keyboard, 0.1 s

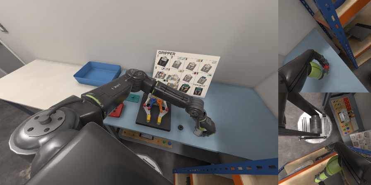R 200 669 -231, 18 76 -63, -23 65 72, 96, tips 15 -12 123, 21 106 124, 4 106 125, -13 107 122, -28 104 102. L 338 543 171, 1 100 0, -94 1 33, 7, tips 14 -35 125, 24 -57 126, 7 -59 125, -10 -41 57, -21 -40 52. Base. Head 33 49. Camera 1425, 0 76 66, 100 0 0

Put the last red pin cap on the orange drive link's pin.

L> r3 x7 thumb 1 1 0 little 0 -1 -1
